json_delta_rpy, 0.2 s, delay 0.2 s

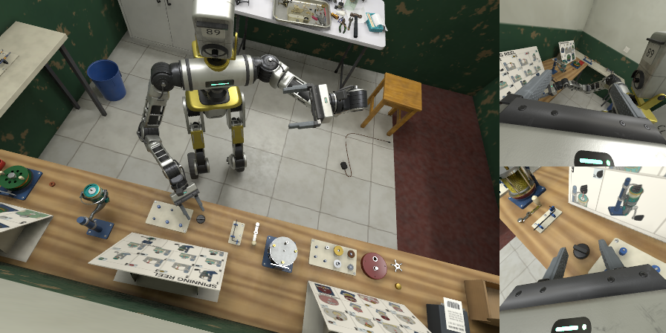R 546 -181 59, 75 31 -58, 38 -92 0, 58. L 415 166 546, -11 -98 -15, -98 8 19, 110. Base. Camera 872 -132 1161, -41 19 -89, 22 97 11

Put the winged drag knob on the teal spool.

{"right": {"position": {"x": 1.4, "y": 2.2, "z": -1.8}, "rotation": {"roll": 0.0, "pitch": 0.0, "yaw": 0.4}}}
